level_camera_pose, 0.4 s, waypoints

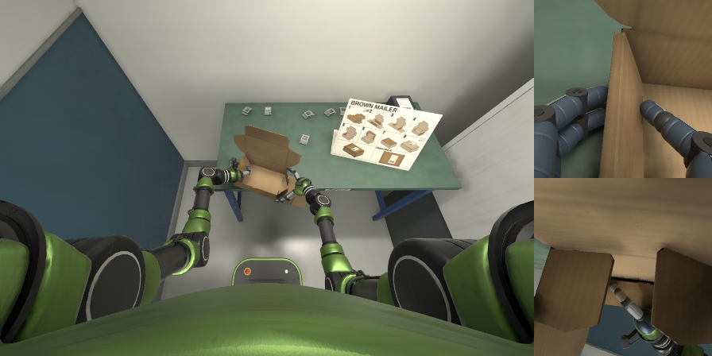R 77 877 431, -76 52 39, -31 23 -92, 126, tips 0 -89 136, 12 89 137, -12 89 136. L -127 878 532, 31 62 72, 93 -4 -36, 28, tips 0 24 147, 12 -21 146, -12 -20 146. Base. Head 0 62. Camera 912, 0 88 47, 100 0 0
R519719358424552539469523408126t500500500i500500500m500500500 L468720383531562572593496464028t500500500i500500500m500500500 B500500500 E500500

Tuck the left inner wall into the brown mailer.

R519719358424553539469523408126t500499500i500501500 L468720383530562573593497464025t500498499i500499500m500501500
